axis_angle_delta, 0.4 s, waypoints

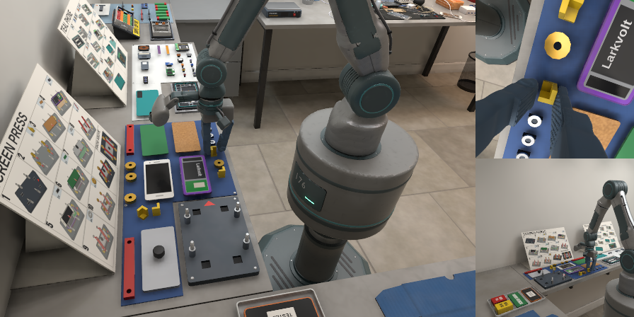R 396 -177 20, 0 0 -100, 97 -26 0, 22. Base. Camera 754 540 657, -41 -65 -64, -87 49 6

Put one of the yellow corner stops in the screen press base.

position: -0.1 0.0 -0.1; gripper: 1.2
base: 0.0 0.0 0.0
